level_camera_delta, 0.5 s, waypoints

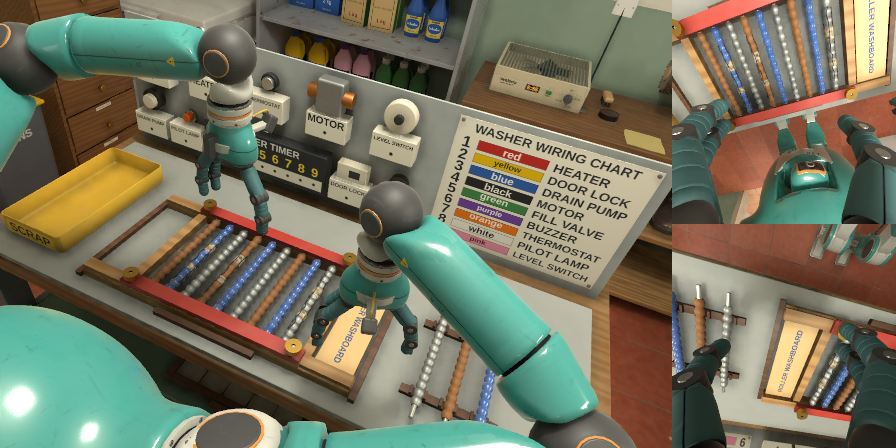R 101 564 428, 1 100 0, -99 1 12, 112, tips 0 -66 146, 12 64 147, -12 64 147. L -107 467 592, 1 100 1, 73 0 -69, 113, tips 0 66 146, 12 -64 147, -12 -64 147. Base. Camera 710, 7 64 77, 99 -11 0

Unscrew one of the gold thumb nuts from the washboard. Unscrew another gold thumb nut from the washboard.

R415523537500476500468t500514500i500479500m500479500 L387527504501622501467t500486500i500522500m500522500 B500500500
